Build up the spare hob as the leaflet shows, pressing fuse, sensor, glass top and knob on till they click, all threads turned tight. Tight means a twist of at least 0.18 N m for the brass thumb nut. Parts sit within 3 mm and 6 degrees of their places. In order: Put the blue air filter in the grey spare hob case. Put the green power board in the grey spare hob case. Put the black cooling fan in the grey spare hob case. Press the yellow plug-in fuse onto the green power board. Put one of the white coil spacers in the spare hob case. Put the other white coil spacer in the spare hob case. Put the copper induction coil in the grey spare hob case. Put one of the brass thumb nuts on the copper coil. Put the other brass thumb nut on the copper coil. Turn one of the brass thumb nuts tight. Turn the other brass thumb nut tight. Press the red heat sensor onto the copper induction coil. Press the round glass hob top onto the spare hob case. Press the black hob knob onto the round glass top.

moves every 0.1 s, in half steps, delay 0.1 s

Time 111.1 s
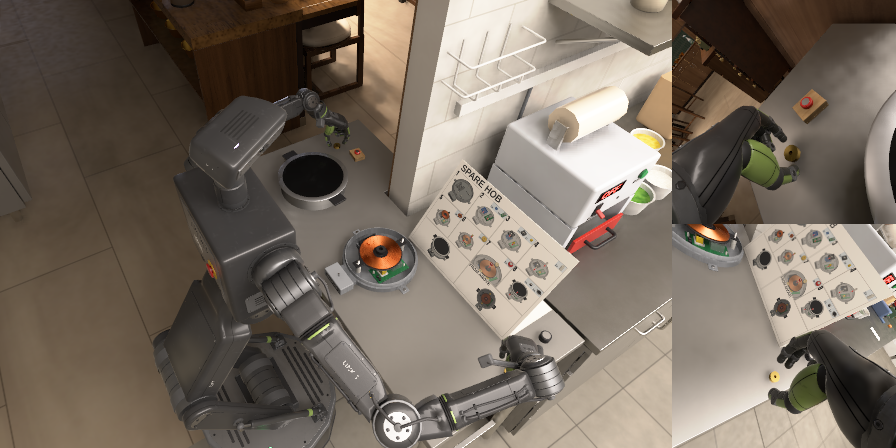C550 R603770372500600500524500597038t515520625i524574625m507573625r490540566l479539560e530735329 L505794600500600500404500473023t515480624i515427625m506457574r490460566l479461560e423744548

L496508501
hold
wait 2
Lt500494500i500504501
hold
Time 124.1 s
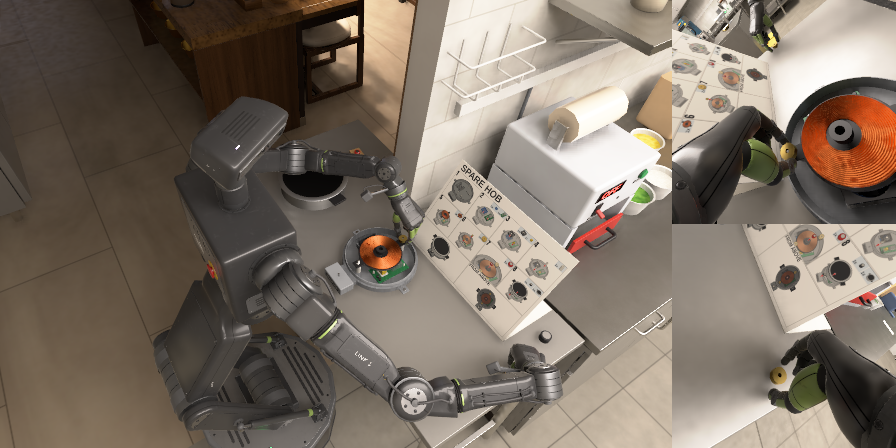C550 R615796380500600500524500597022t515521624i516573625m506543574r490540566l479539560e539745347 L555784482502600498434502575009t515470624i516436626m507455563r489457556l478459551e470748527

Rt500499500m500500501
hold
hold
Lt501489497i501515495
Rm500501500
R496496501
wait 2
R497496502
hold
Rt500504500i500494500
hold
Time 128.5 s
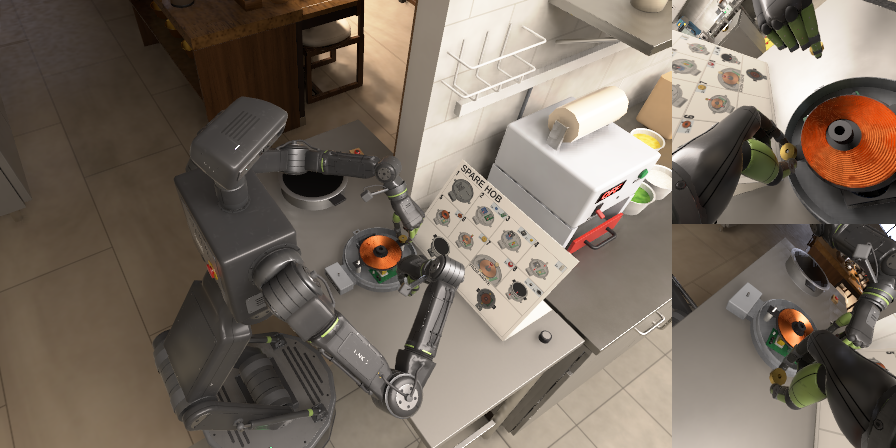C550 R546779437500600500447500585012t516527625i515562625m506545562r490543556l478541551e535757356 L555784482502600498435502576010t515470624i515436626m507455563r489457556l478459551e470748527

R413492570500474500500
R418496564500478500500
R424498559501482502500
R437502549501486502500
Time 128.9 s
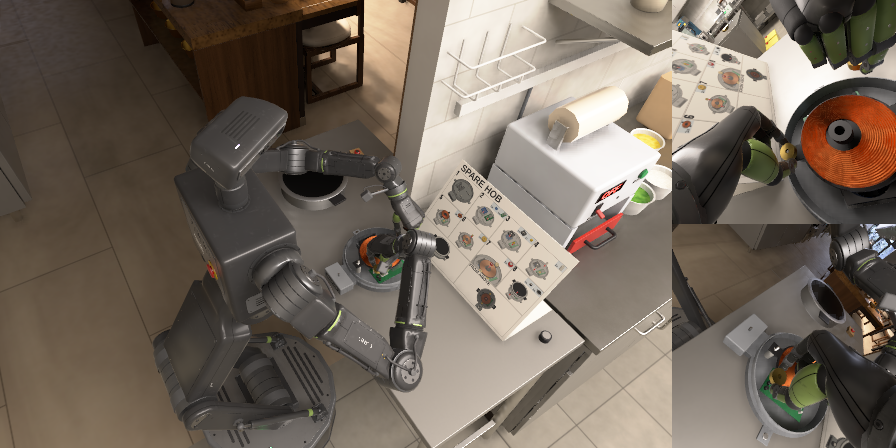C550 R529778451501600500433501574012t516527625i515562625m506545562r490543556l478541551e537761371 L555784482502600498435502576010t515470624i515436626m507455563r489457556l478459551e470748527

R450508540500490500500
R466510528500494500500
hold
R494500502
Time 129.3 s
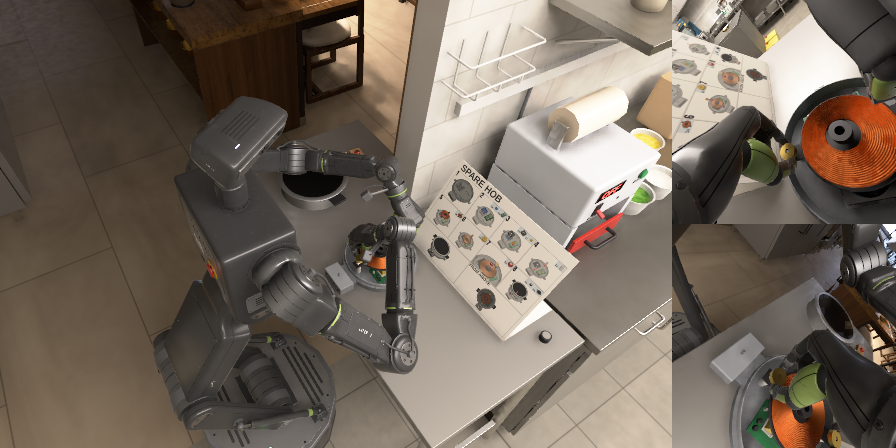C550 R520780459500600500428500569012t516527625i515562625m506545562r490543556l478541551e536763378 L555784482502600498435502576010t515470624i515436626m507455563r489457556l478459551e471748527

hold
hold
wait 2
R500500500
hold
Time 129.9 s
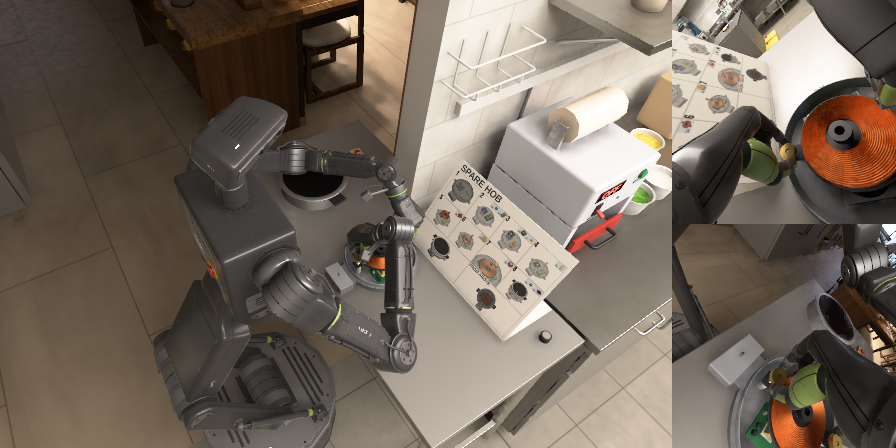C550 R519780459500600500428500569012t516527625i515562625m506545562r490543556l478541551e536763378 L555784482502600498435502576010t515470624i515436626m507455563r489457556l478459551e470748527

hold
hold
R500498503
R502498506
R500500507499500498500
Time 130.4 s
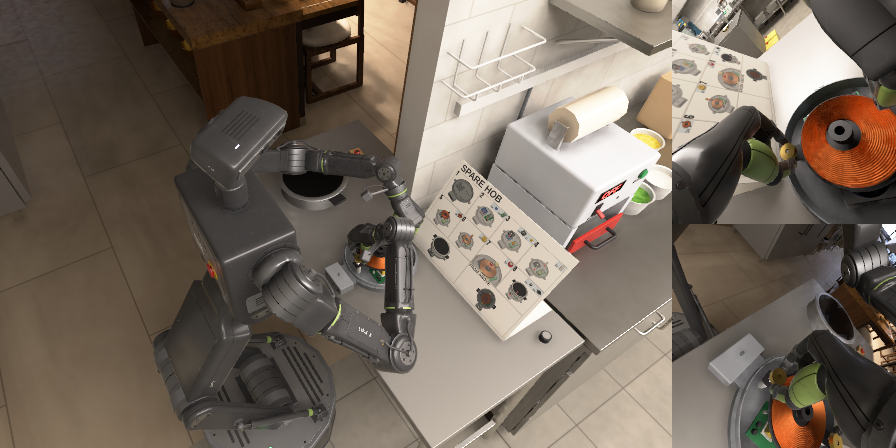C550 R520781459500600500428500569012t516527625i515562625m506545562r490543556l478541551e536763378 L555784482502600498435502576010t515470624i515436626m507455563r489457556l478459551e470748527

R498504504
R498506501
R498506501
R498506501
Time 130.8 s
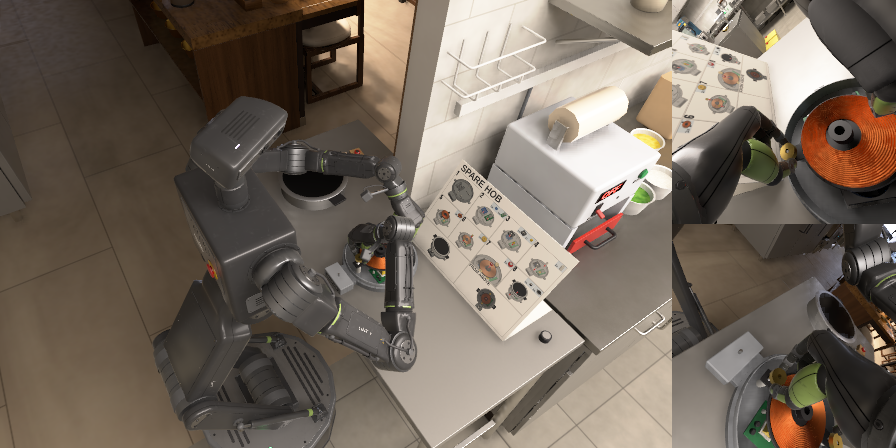C550 R520782460501600499428501569012t516527625i515562625m506545562r490543556l478541551e536764379 L555784482502600498435502576010t515470624i515436626m507455563r489457556l478459551e470748527

R497508500e491508502
R497512500
R497496500 L497498500500500500500
hold
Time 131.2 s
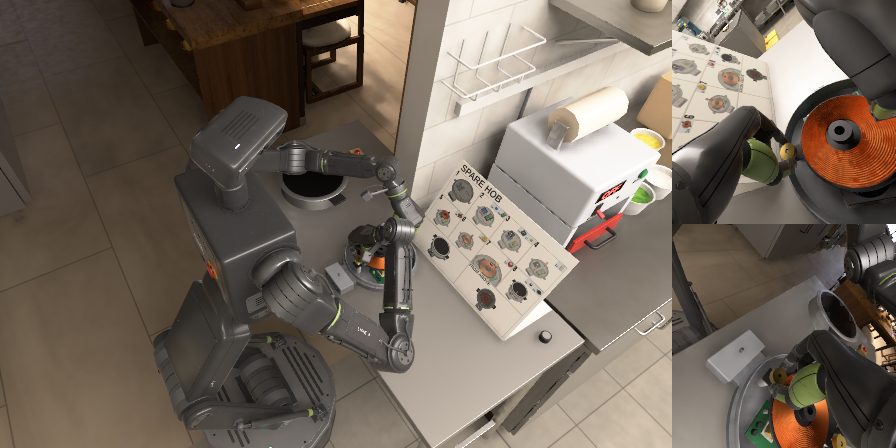C550 R520784460500600499428501569011t516528625i515562625m506545562r490543556l478541551e534765379 L555784482502600498435502576010t515470624i515436626m507455563r489457556l478459551e471748527

hold
hold
hold
hold
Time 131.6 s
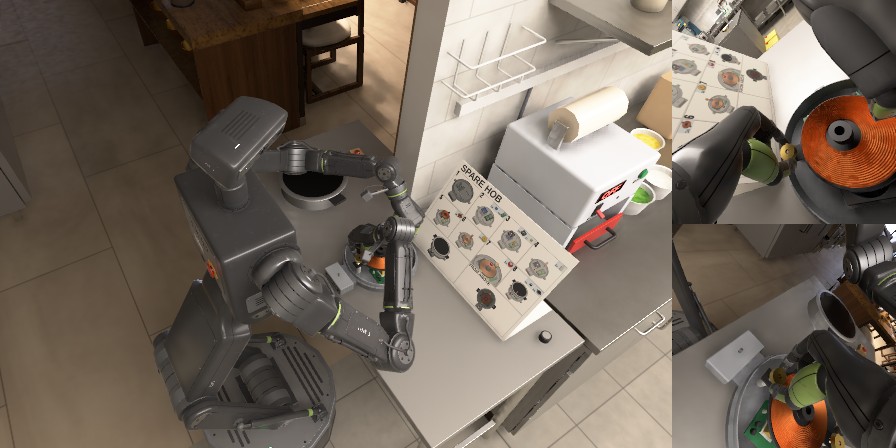C550 R520782460501600499428501569011t516528625i515562625m506545562r490543556l478541551e535764379 L555784482501600498435502576010t515470624i515437626m507455563r489457556l478459551e471748527

R497492500t499510498
R497486500
hold
hold
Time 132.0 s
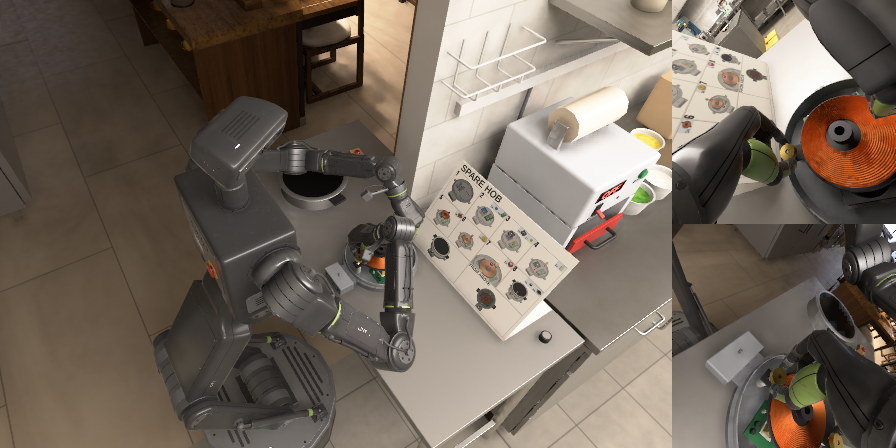C550 R520781460501600499428501569011t515528625i515562625m506545562r490543556l478541551e535764379 L555784482501600498435502576010t515470624i515437626m507455563r489457556l478459551e471748527

hold
hold
R496500501499500498500
R494502499
R497504500499500498500
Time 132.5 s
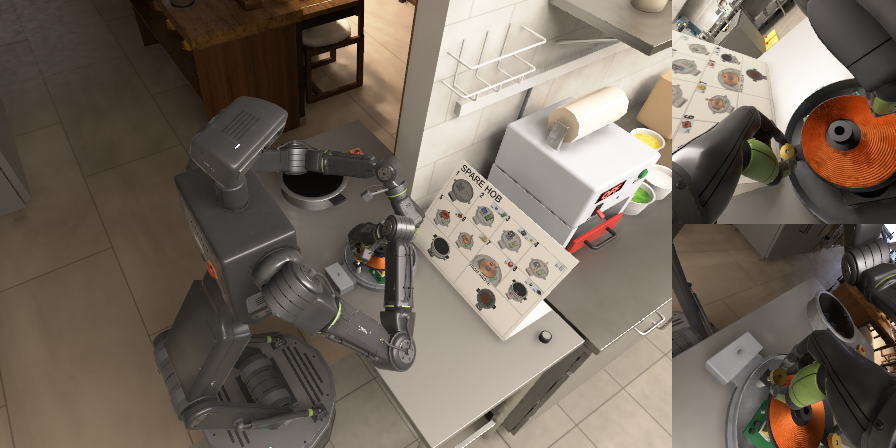C550 R520781460501600499428502569011t515528625i515562625m506545562r490543556l478541551e535764379 L555784482501600498435502576010t515470624i515437626m507455563r489457556l478459551e471748527

R499508498
R497508500
R497510500
R497510500
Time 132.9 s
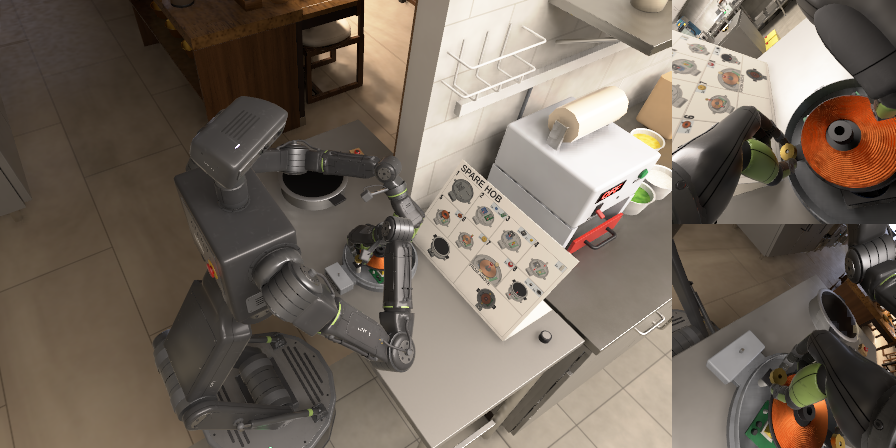C550 R520783460502600499428502569011t515528625i515562625m506545562r490543556l478541551e534765379 L555784482501600498435502576010t515470624i515437626m507455563r489457556l478459551e471748527

R499510498t501510497i501491498
R498506501
R498504501
R497502500
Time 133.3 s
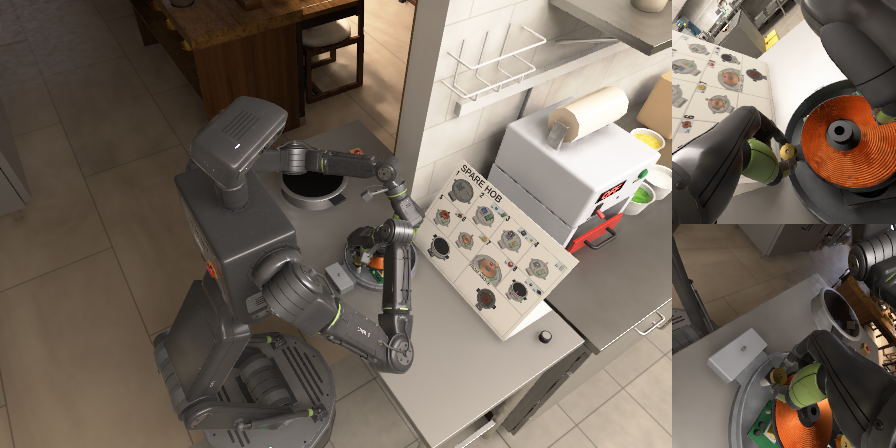C550 R520785460502600499428502569011t515528624i515563626m506545562r490543556l478541551e534765378 L555784482501600498435502576010t515470624i515437626m507455563r489457556l478459551e471748527

hold
hold
R497502500500508500500t501513497i502487496
R497502500500526500500i502486496
R499500498500538500500t501514496
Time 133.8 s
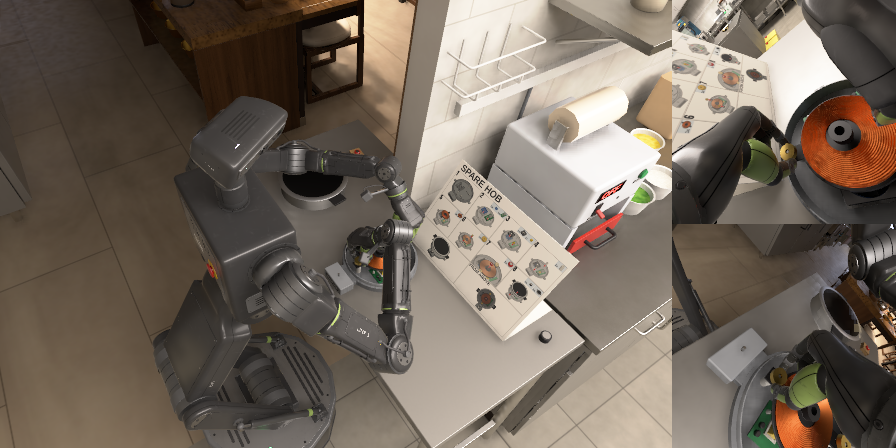C550 R520785460501600499431502572011t515528624i515562626m506545562r490543556l478541551e533766377 L555784482501600498435502576010t515470624i515437626m507455563r489457556l478459551e471748527

R499500498500540500500t502515496
R499502498499542498500
R497502500499542498500
R497502500500542500500
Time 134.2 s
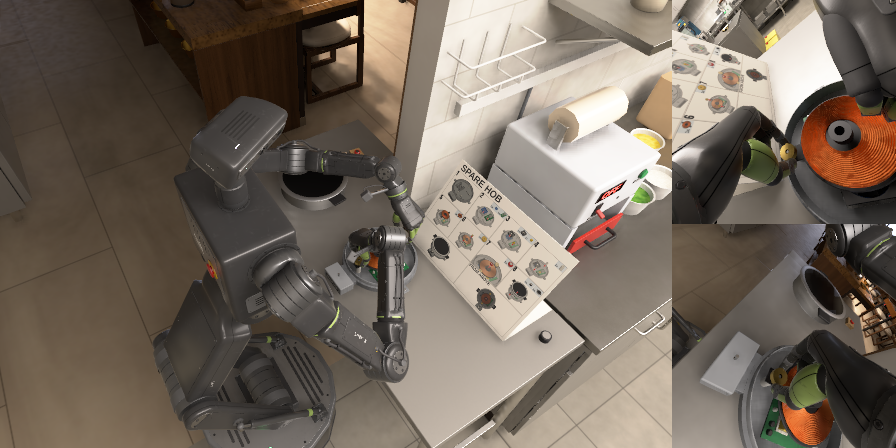C550 R520785460502600498456502590011t514528624i515562626m506545562r490543556l478541551e530768373 L555784482501600498435502576010t515470624i515437626m507455563r489457556l478459551e471748527

R497502500500542500500
R497502500502532499500
R497502500500516500500
hold
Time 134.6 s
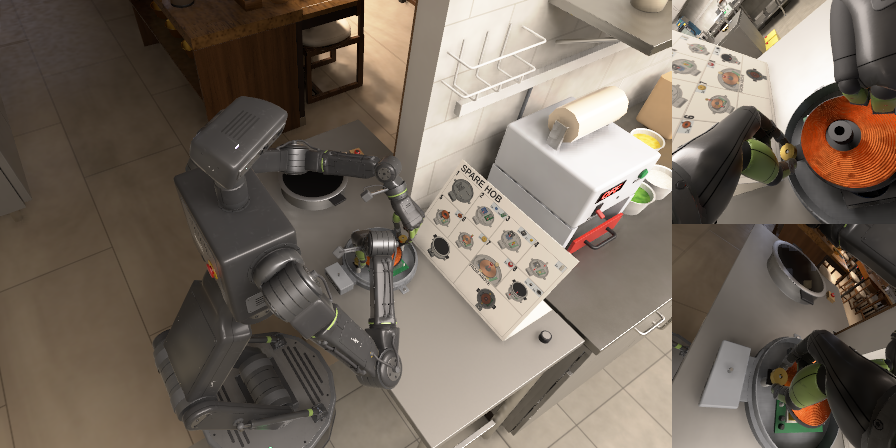C550 R520785460501600499479501598011t514528624i515562626m506545562r490543556l478541551e527770371 L555784482501600498435502576010t515470624i515437626m507455563r489457556l478459551e471748527

hold
R497498500
hold
hold
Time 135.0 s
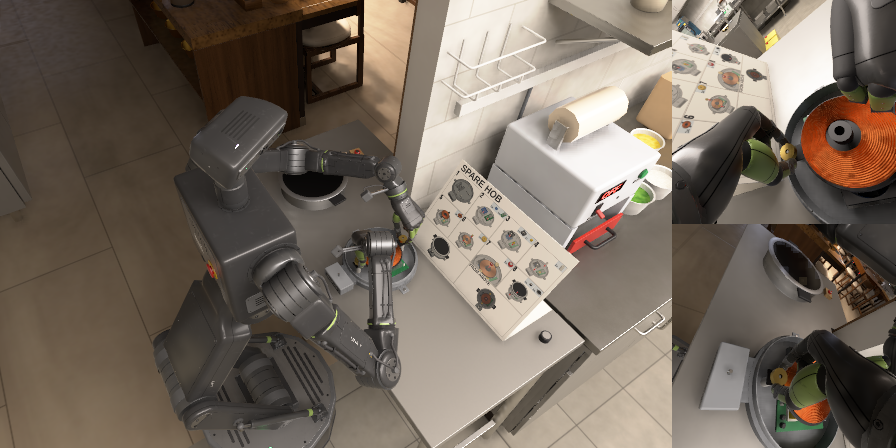C550 R520785460501600498480502598011t514528624i515562626m506545562r490543556l478541551e527770371 L555784482501600498435502576010t515470624i515437626m507455563r489457556l478459551e471748527

Rt503514497
R497498500
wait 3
R497498500500498500500t503513496i502487496
R497502500500492500500t502506498i501494498 Lt500495499i501507498
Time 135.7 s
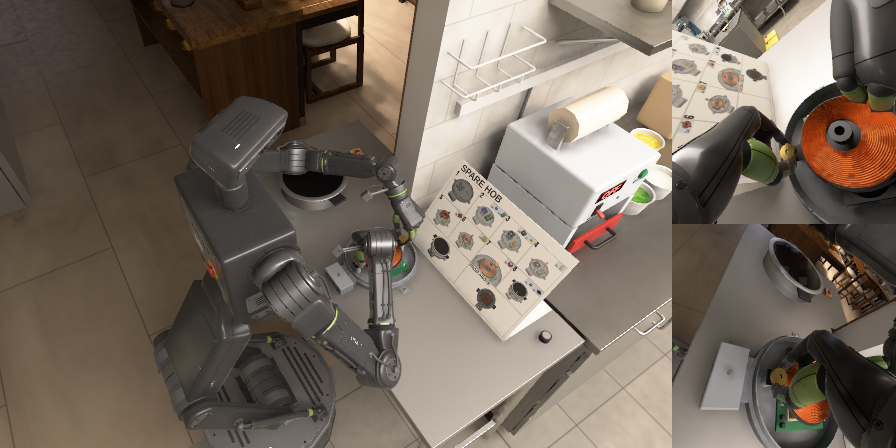C550 R520785460501600498480502598011t515528625i515562626m506545562r490543556l478541551e527770371 L555784482501600498435502576010t515470624i515437626m507455563r489457556l478459551e471748527

R497504500502482499500t500499500i500501500 L496498501501500502500t500501500i500499500
R496502498502474499500t500498500i500502500 Lt500502500i500498500
R498502497500472500500t500496500i500504500 L496498501503500500500t500505500i500496500
R498500497501474502500t500491500i500510500m500499503r500499502l500499502 Lt500508500i500493499m500501503r500501502l500500502
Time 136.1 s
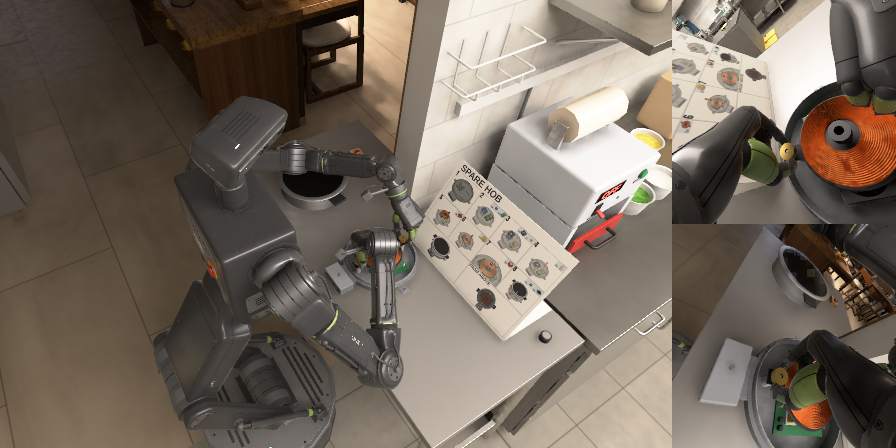C550 R520786459501600499466501594014t515526625i515565626m506545562r490543556l478541551e529768371 L555784482501600499435501576013t515472624i515434626m507455563r489457556l478459551e471748527

R498498497501476502500t500494500m500500504r500499504l500499503 L500498503t500506500i500493499m500501506r500501504l501503503
R499498498500480500500t500498500i500505500m500499508r501497505l501497504 L505496514i500496500m500500507r501503505l501502505
R498498497500484500500m500498508r500499506l501499505 L512496526m500500506r500501506l500501502
R488498487i500499500m500499507 L504498535i500501500m500500505r500500504l500500502
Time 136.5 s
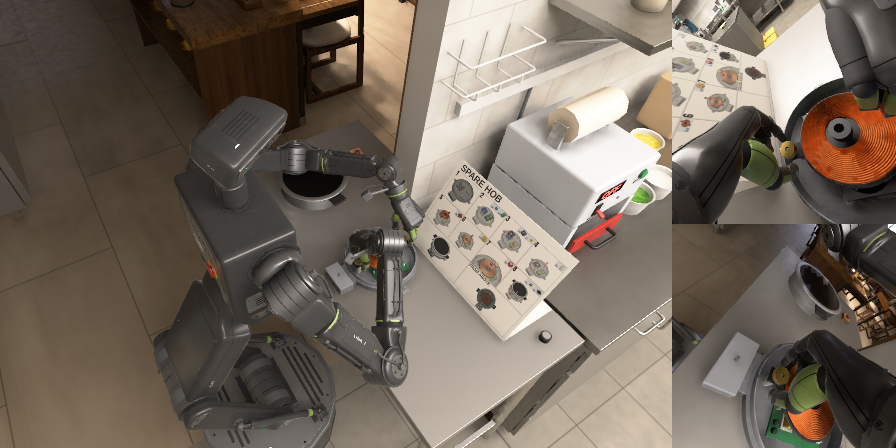C550 R520786459501600500451501587024t515520624i515573626m506544569r490540561l479539555e531767372 L555784484501600500435501576022t515479624i515427625m507456569r490460560l479461555e471747527

R481498474500498500500r500500504l500500503 L491498532i500501500m500500504r500499503l500500502
R485498466r500500502 L481498512r500500502
R498498467r500500502l500500502 L479498486501500502500r500500502l501500502
R509498486r500500501 L482498476l501500502
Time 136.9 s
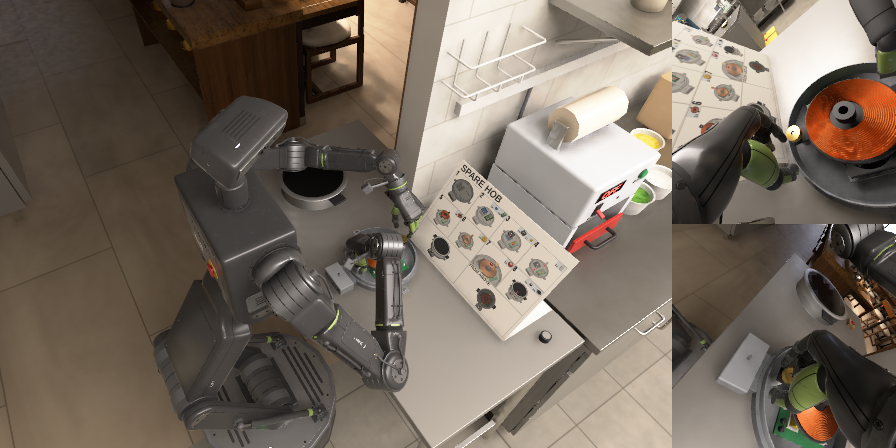C550 R518786454501600500449500586022t515521624i515573626m506543574r490540565l478539559e530766365 L554784488501600500435501576022t515479624i515427625m507456574r490459565l478461557e469747529

R518498507 L482498473r500500501
R517498520m500500501 L475500476
R518498521 L469500486i502508499
R525498516i498497499 L466500495i503511499
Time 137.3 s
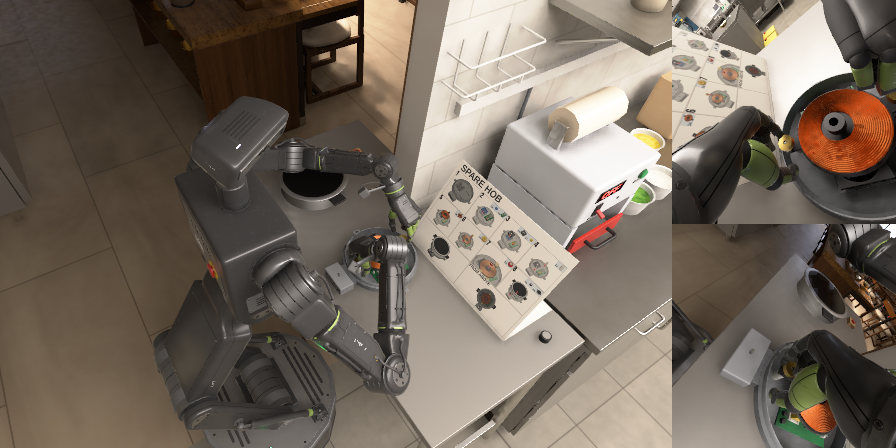C550 R520786454500600500448500585024t515521624i517576626m506543574r490540566l478539560e531766368 L551784484500600500434500575026t515479624i513420626m507456574r490459566l479461559e467748529

R530498507 L472500496i502512499
R535498504i499491498 L498500487i501511499
R532498503i500489498 L528498477i500504499
R505498514i500489499 L548498494i499498500
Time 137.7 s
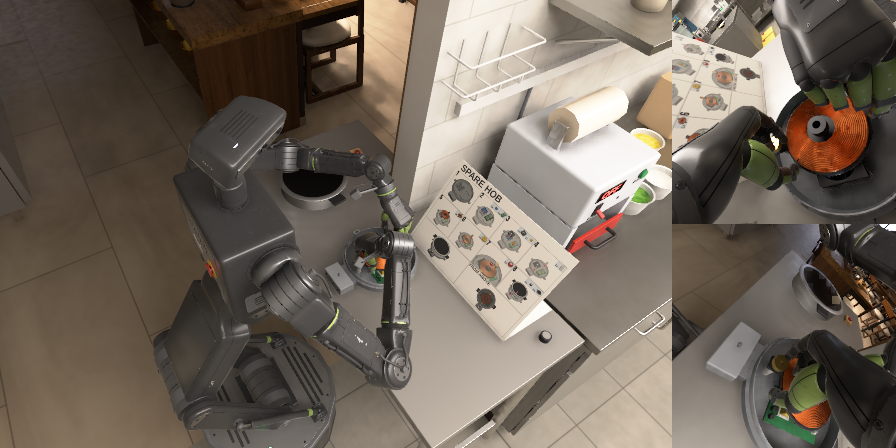C550 R526786457500600500449500586024t515521624i515576625m506543574r490540566l478539560e533765369 L548784482500600500434500576020t515479624i516432625m507456574r490459566l479461559e468749528

R480498523i499491499 L551498525i499496501
R457500510i499493499 L526498545i499496501
R444498485 L496498545
R460498463i500502501 L477498520i500499500
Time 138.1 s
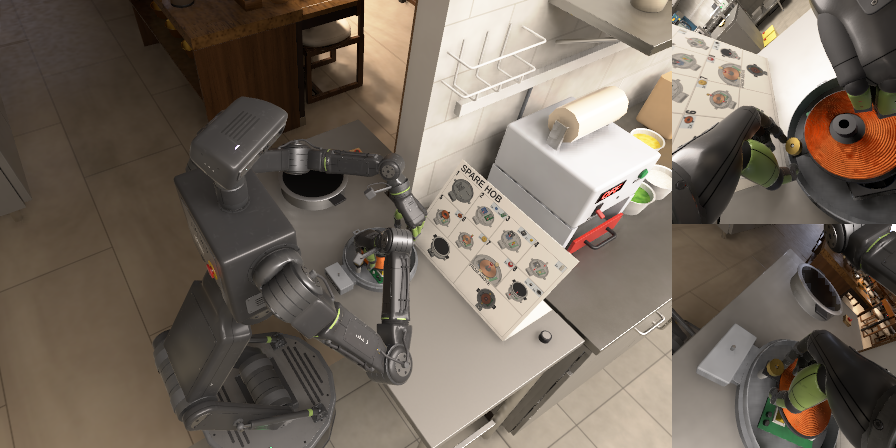C550 R521786459500600500449500586020t515521624i515569625m506543574r490540566l478539560e531766370 L556785487499600500435499576022t515479624i515428626m507456574r490459566l479461559e471747527

R486498455i500503501 L474496489
R509498476i500504501e496498481 L481496474
R521498504 L484498472
R519498518 L476500475498502501500i502505499
